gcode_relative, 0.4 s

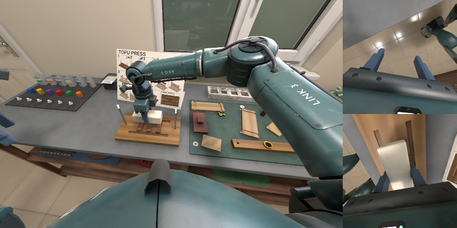R 468 71 98, 0 -1 -100, 98 -19 0, 48. L 329 429 221, -1 0 -100, -74 -67 1, 76. Base. Camera 110 -6 481, 69 -6 -72, -8 -100 0

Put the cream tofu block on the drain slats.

T1 G91 G1 X-0.2 Y0.6 Z-5.0 A0.0 B0.0 C0.0 S45.9
